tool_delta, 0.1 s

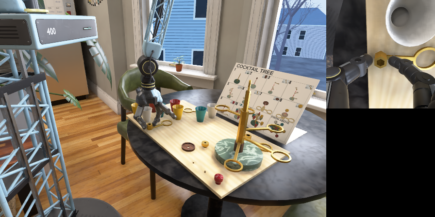R -68 471 878, 0 100 0, 83 0 55, 30, tips 0 -27 176, 30 125 157, 0 25 178, -30 125 157. Base. Camera 513, 0 41 91, 100 1 0

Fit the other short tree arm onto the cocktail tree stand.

R500500500500500500492t500506498i500498502m500491497r500497502 B500500500
